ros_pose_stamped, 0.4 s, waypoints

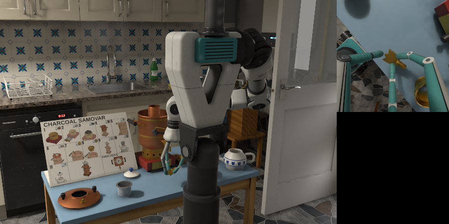R 385 -131 75, 4 5 -100, 36 -93 -3, 29, tips 0 -32 200, 15 7 201, -13 6 201. Base. Camera -771 621 698, 82 -52 -25, -54 -84 1
pose: {position: {x: 0.3852, y: -0.1312, z: 0.0746}, orientation: {x: -0.983, y: -0.183, z: -0.022, w: 0.021}}
gripper: {position: 0.0294}
thumb: {thumb_x: 0.0000, thumb_y: -0.0322, thumb_z: 0.1996}
index: {index_x: 0.0146, index_y: 0.0074, index_z: 0.2013}
middle: {middle_x: -0.0134, middle_y: 0.0063, middle_z: 0.2014}
base: {forward: 0.0000, left: 0.0000, turn_left: 0.000}

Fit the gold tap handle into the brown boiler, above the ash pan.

pose: {position: {x: 0.3925, y: -0.1371, z: 0.1135}, orientation: {x: -0.981, y: -0.006, z: -0.126, w: 0.148}}
gripper: {position: 0.0143}
thumb: {thumb_x: 0.0000, thumb_y: -0.0323, thumb_z: 0.1996}
index: {index_x: 0.0098, index_y: 0.0063, index_z: 0.2002}
middle: {middle_x: -0.0080, middle_y: 0.0056, middle_z: 0.2002}
base: {forward: 0.0000, left: -0.0001, turn_left: 0.000}
